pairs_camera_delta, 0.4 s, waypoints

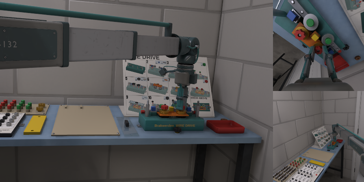R 175 55 1088, -6 98 19, 51 -13 85, 23. Base. Camera 331, 6 -98 -19

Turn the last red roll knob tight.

position x=+0 y=+0 z=+0 rotation rx=+0.0 ry=-0.2 rz=+0.0 grip=+15 | base forward=-1 left=+0 turn_left=+0.0
